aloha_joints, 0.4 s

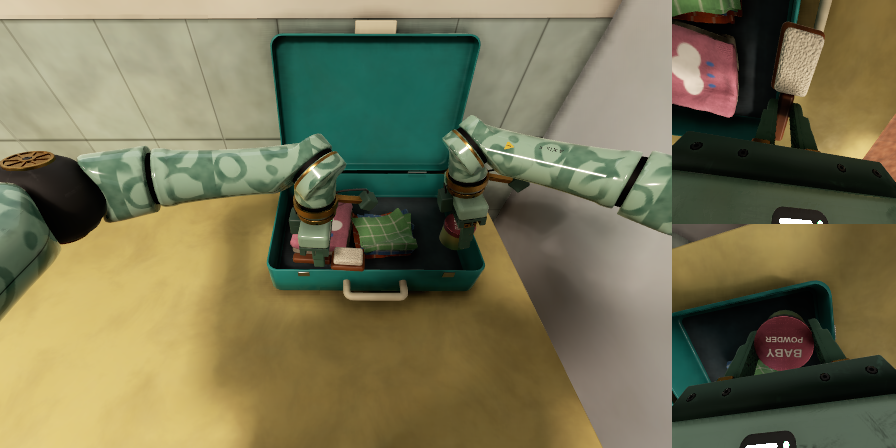R joints 86 34 -94 78 -138 105 102, 549 -258 911, 0 -21 -98, -100 -1 1, 61. L joints 86 15 -95 86 -129 97 128, 478 31 919, 0 -1 -100, -100 7 0, 17. Torso joints 350. Base. Head 0 48. Camera 141 0 1384, 67 0 -74, 0 -100 0
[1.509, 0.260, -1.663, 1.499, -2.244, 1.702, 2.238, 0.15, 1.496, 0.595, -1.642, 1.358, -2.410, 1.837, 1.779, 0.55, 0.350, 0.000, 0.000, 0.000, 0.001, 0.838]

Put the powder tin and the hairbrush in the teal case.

[1.495, 0.195, -1.653, 1.285, -2.220, 1.680, 2.171, 0.10, 1.399, 0.509, -1.629, 1.183, -2.419, 1.722, 1.769, 0.50, 0.350, 0.000, 0.000, 0.000, 0.001, 0.838]
